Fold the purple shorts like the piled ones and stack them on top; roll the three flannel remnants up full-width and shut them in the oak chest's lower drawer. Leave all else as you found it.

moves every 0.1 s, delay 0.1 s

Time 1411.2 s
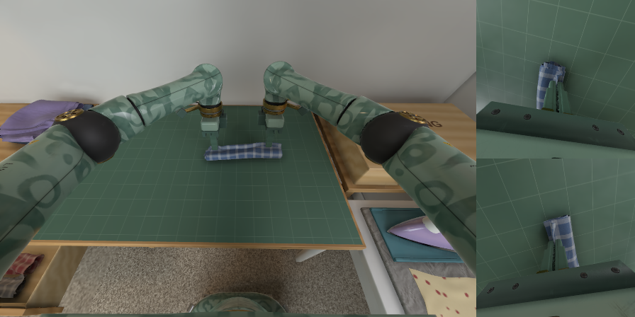C551 R528615355500598483499483402002e569555304 L483614352500598482501518598002e437554305 E500552

hold
hold
R500499499
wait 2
R500499502501500500510 L500499502501500500510
R500498504501500500520 L500498505501500500520
R499498506501500500500 L500498506501500500500
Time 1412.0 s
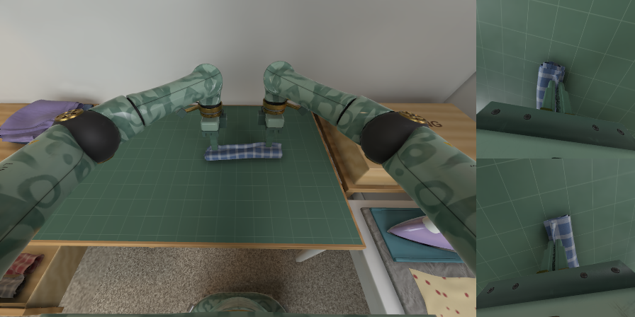C551 R528615355500599483499483401012e569555304 L483614352500599483501517599012e437554305 E500552

R500498506502500500500 L500498506502500500500
R500498509504500500500 L500499509504500500500
R500499512506500500500 L500498512506500500500
R500499513507500500500 L500498513507500500500
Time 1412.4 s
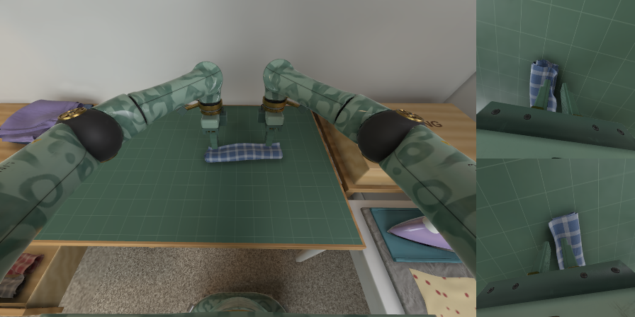C551 R528614358500599486499486401022e568554304 L483614355500599486501514599022e439554305 E500552

R500498512507500500504 L500497512507500500504
R500492506506500500500 L500493506506500500500
R500486500505500500506 L501487501505500500504
R500482497504500500500 L500483497504500500500
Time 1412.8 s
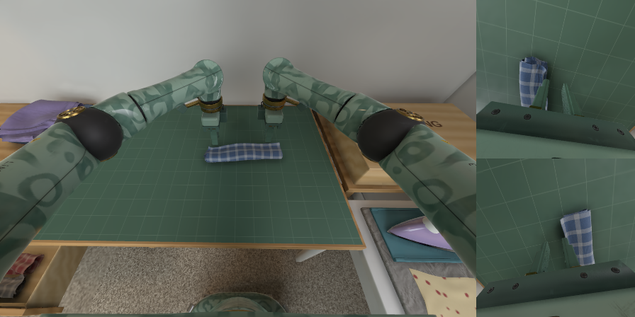C551 R528613362500600495500495400026e568554304 L483612360500600495501505600026e438553305 E500552

R500483496504500500505 L500483495504500500505
R499489490503500500500 L500490490503500500500
R499495483503500499506 L501496483503500500506
R499499479503500500500 L501500479503500500500
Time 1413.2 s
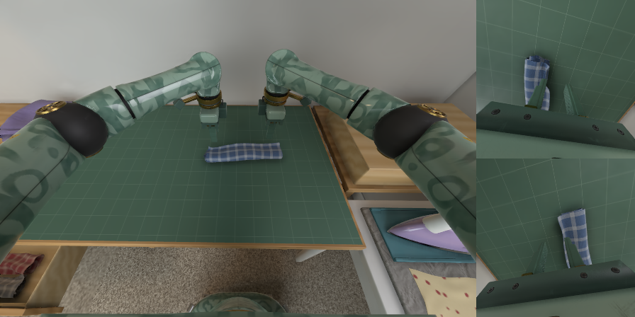C551 R528607361500600501499501400035e575552304 L483606358500600501501499600035e432551305 E500552

R498499479503500500505 L501500478503500500505
R498500479502500500500 L502500478502500500500
R498500480502500500500 L502500480502500500500
R499500487 L501500487
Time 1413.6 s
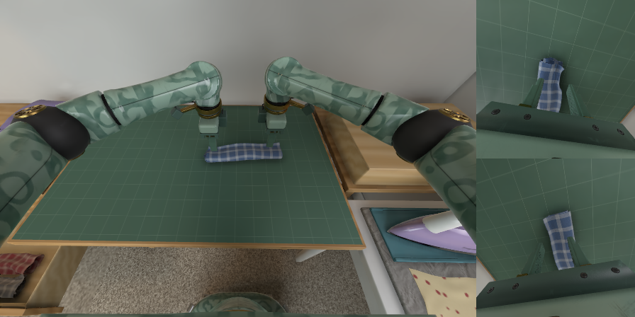C551 R527607352500600506499506400046e583552302 L483606350500600506501494600046e425552304 E500552

hold
hold
L500499500
hold
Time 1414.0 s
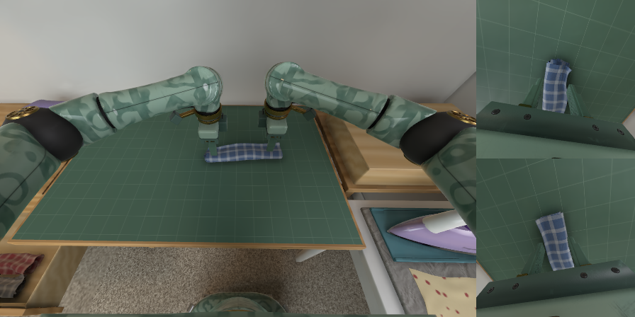C551 R527607349500600507499507400046e585553301 L483607347500600507501493600046e423552303 E500552

R500499499
hold
hold
L501499499
hold
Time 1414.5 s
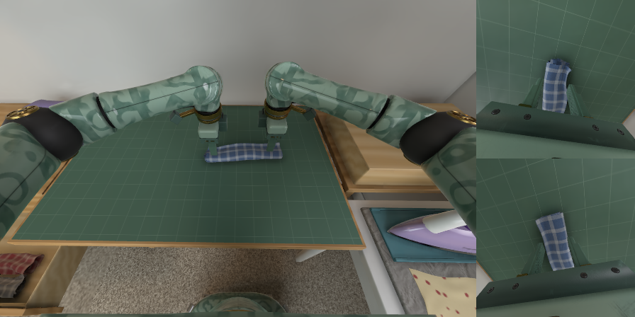C551 R527607349500600507499507400046e585553301 L484606347500600507501493600046e423552304 E500552

hold
hold
R500506498501500500500 L500505498501500500500
R500512496 L500512496
R501515495501500500500 L500515494501500500500
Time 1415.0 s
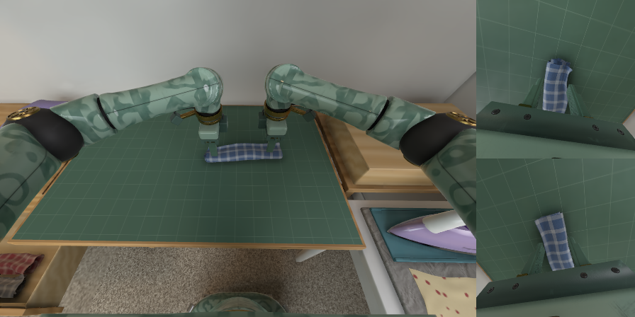C551 R527609349500600507499507400046e585553301 L484608346500600507501493600046e423552304 E500552

R501515496502500500500 L500515494501500500500
R501516497 L500516496
R501517499 L501517498
R500518499 L500518500
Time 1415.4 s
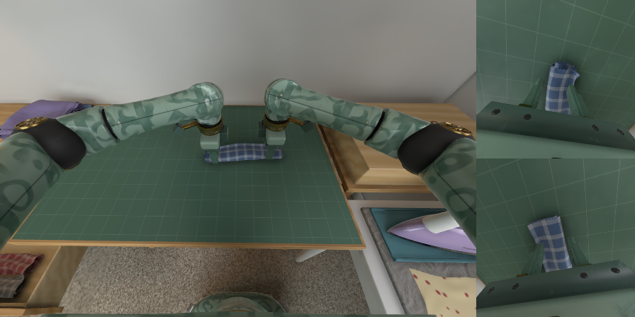C551 R527615347500600509499509400046e586557300 L484615344500600508501492600046e422556302 E500552

R500517499 L500517500
R500510499 L500510499
hold
hold
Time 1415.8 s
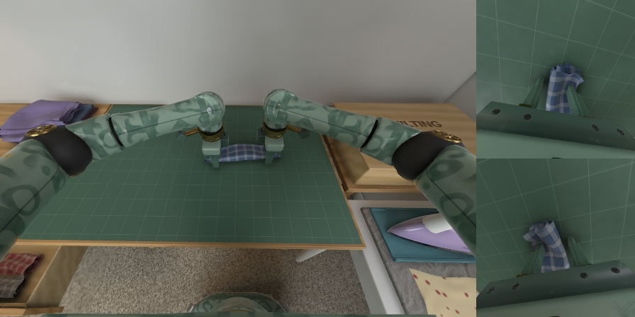C551 R527621347500600509499509400046e586561299 L484620345500600509501491600046e423560302 E500552

hold
R500501501499500500494 L500502500500500500494
R500501501499500500487 L500502501499500500487
R500501501498500500500 L500502501
R500501501498500500490 L500502500498500500493
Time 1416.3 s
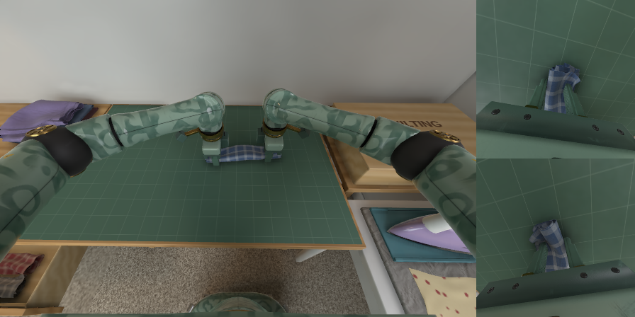C551 R527621348500600509500509400033e585561299 L484620345500600509501491600033e423560302 E500552

R500501502499500500490 L500502501
R501501501499500500493 L500502501498500500490
R501501502 L500503501498500500490
R501502502498500500492 L499503503498500500492
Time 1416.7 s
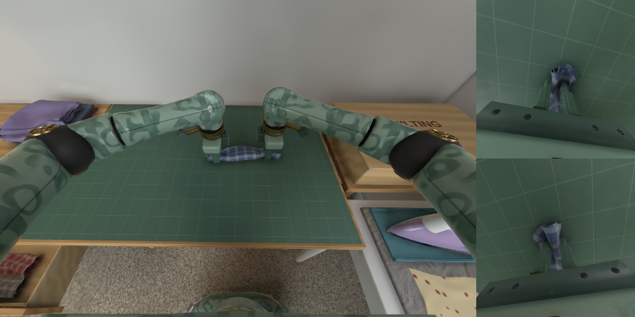C551 R527620349500600508500508400018e585561300 L484620346500600507501493600018e424560302 E500552

R500502503
R501503503499501499494 L498505503499500500494
R501503503499501499494 L498505502499500500494
R501504503499500500495 L498506502
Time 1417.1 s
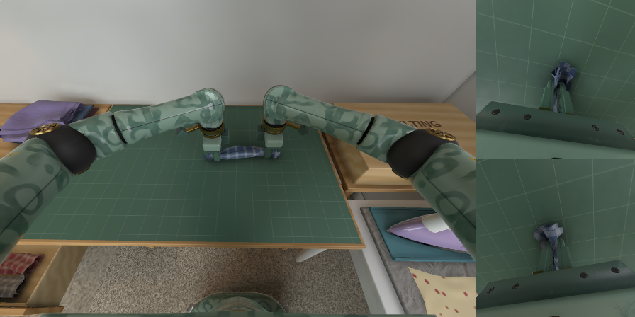C551 R527620349500600506500506400010e583561301 L484619347501600506501494600008e424559303 E500552

R501504502500500500495
hold
hold
hold
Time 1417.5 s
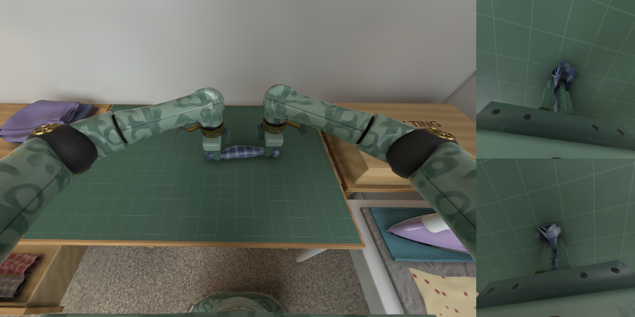C551 R527620350500600506500506400007e583561301 L484619347501600505501495600008e425559303 E500552

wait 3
R501498499 L498498501
R500490497498500499500 L497490500499500501500
R500484496 L498484499
R501479495499500500490 L500480497
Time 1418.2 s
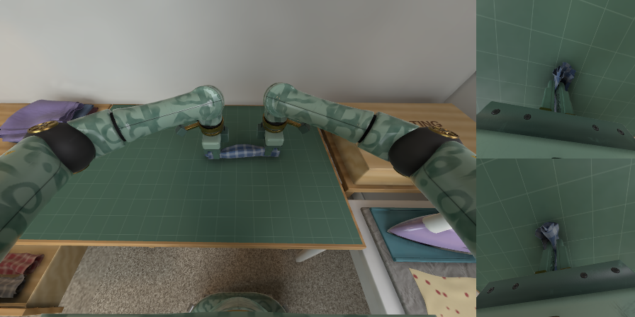C551 R527618349500600505500505400006e584559300 L484617346500600505501495600006e424558302 E500552

R501478494 L500479497499500500500
R500481495499500500500 L499481498499500500490
R500488497 L499488499
R500495498
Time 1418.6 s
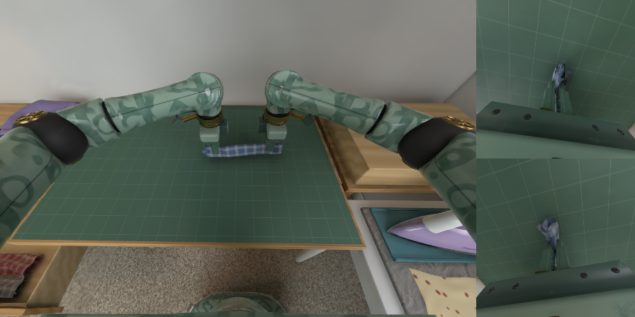C551 R527610347500600504500504400006e585554301 L484609346500600504501496600005e423553303 E500552

hold
hold
R500500500
hold
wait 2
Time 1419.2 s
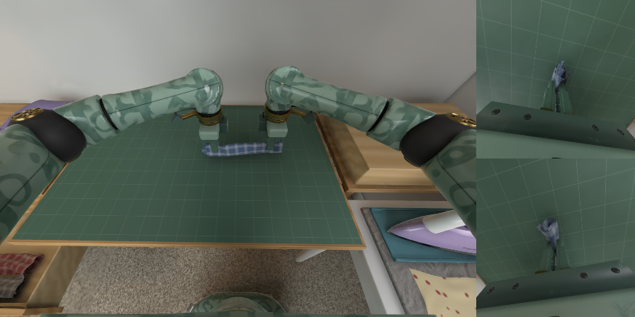C551 R527609347500600504500504400006e586554301 L484608346500600504501496600005e423552304 E500552

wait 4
R500492490 L499492491
R500483481499500500500 L499484483499500500500
R500479477 L500479479
R500480477 L500480479
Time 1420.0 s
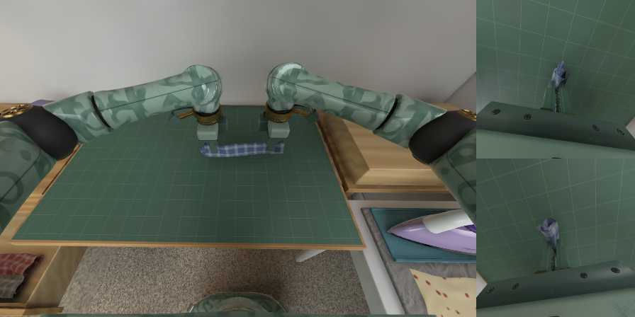C551 R527604342500600504499504400006e588552301 L484604341501600503501497600005e421551303 E500552

R500480477498500500500 L499480480498500501500
R500480477 L499481479
R500482476 L500482478
R500485476 L500485476499500500500
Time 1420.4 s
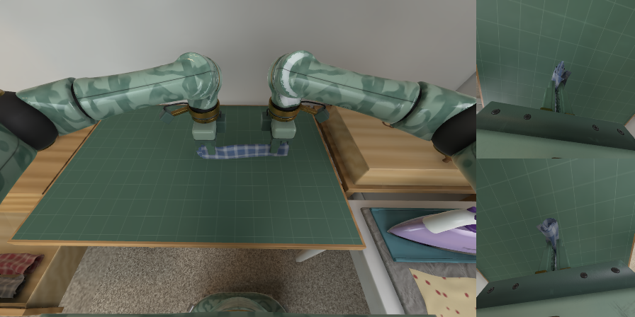C551 R527596333500600502499502400006e592546300 L484596333500600502501498600005e418544303 E500552

R500486476 L500486476
R500486475498500500500 L499486476
R500486475 L499486475499500500500
R500486475 L500487475
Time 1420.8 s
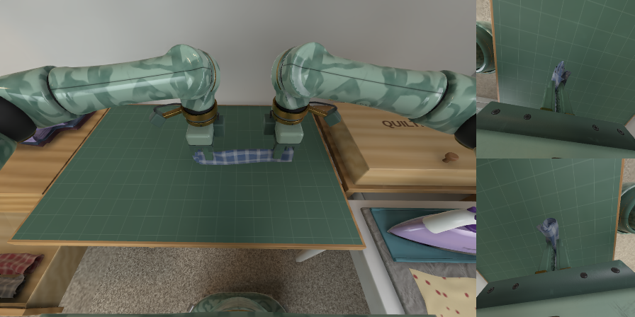C551 R527590323500600501499501400006e596540299 L484590323500600502501498600005e414539302 E500552

R500486475 L500487476
R500487477499500499500 L500487478499500500500
R500492486 L500491485
R500497494499500500500
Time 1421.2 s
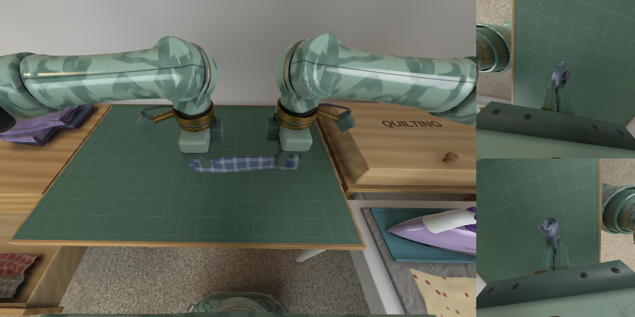C551 R527585313500600501499501400006e598535298 L484585314501600501501499600005e412534301 E500552

L500500499499500501500
hold
hold
hold
